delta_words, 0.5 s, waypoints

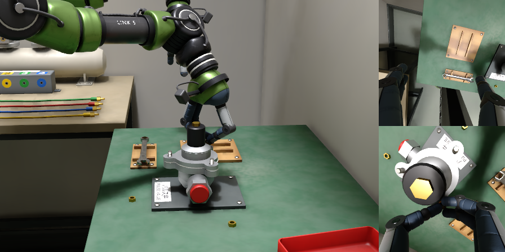R 38 362 974, 1 100 0, -77 0 64, 0, tips 0 -8 129, 12 8 131, -12 7 131. L -26 254 1246, 0 100 -1, 17 -1 -98, 126, tips 0 75 145, 12 -74 147, -12 -74 147. Base. Camera 457, 0 32 95, 100 0 0

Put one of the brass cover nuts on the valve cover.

R left 1 down 5 tipaway 0t500505497i500496498m500496498 L up 1 tipaway 0t500500500i500500500m500501500 B500500500
